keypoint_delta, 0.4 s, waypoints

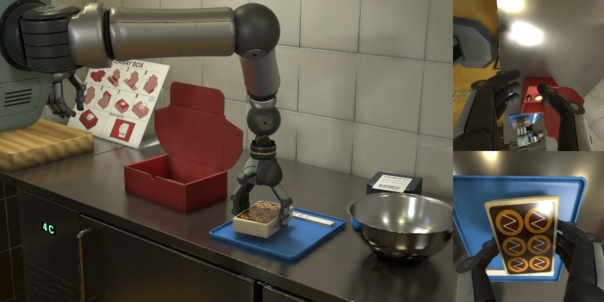R 85 590 1490, 0 100 0, -86 0 51, 85, tips 0 -55 145, 23 47 147, 0 47 147, -23 48 147. L -418 408 1825, 28 96 4, 57 -20 80, 29, tips 0 24 145, 23 -22 147, 0 -23 146, -23 -23 146. Base. Camera 632, 0 28 96, 100 0 0

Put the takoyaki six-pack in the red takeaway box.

R488435515486501505514500493t500526499i500483499m500482499r500483499 L499500500504499503499500496t500500500i500500500m500500500r500500500 B500500500
